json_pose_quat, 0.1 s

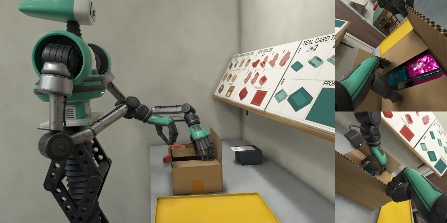R 369 -59 217, 25 -2 -97, 97 0 25, 0, tips 16 37 124, 24 49 125, 4 51 124, -12 51 121, -27 49 109. L 503 26 126, 15 0 -99, -18 98 -2, 96, tips 15 8 123, 21 -106 124, 4 -107 125, -13 -107 122, -28 -104 102. Base. Camera 342 -1196 503, 2 99 -14, 100 -3 -6
{"right": {"position": [0.369, -0.059, 0.217], "rotation": [0.095, 0.703, 0.700, 0.083], "gripper": 0.000, "thumb": [0.016, 0.037, 0.124], "index": [0.024, 0.049, 0.125], "middle": [0.004, 0.051, 0.124], "ring": [-0.012, 0.051, 0.121], "little": [-0.027, 0.049, 0.109]}, "left": {"position": [0.503, 0.026, 0.126], "rotation": [0.074, -0.093, 0.993, -0.005], "gripper": 0.096, "thumb": [0.015, 0.008, 0.123], "index": [0.021, -0.106, 0.124], "middle": [0.004, -0.107, 0.125], "ring": [-0.013, -0.107, 0.122], "little": [-0.028, -0.104, 0.102]}, "base": [0.000, 0.000, 0.000]}

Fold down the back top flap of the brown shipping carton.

{"right": {"position": [0.378, -0.058, 0.207], "rotation": [0.073, 0.706, 0.702, 0.062], "gripper": 0.001, "thumb": [0.019, 0.065, 0.111], "index": [0.019, 0.033, 0.117], "middle": [0.005, 0.046, 0.121], "ring": [-0.012, 0.048, 0.120], "little": [-0.027, 0.048, 0.109]}, "left": {"position": [0.504, 0.027, 0.124], "rotation": [0.071, -0.094, 0.993, -0.004], "thumb": [0.016, 0.008, 0.123], "middle": [0.004, -0.108, 0.125], "little": [-0.029, -0.105, 0.102]}}
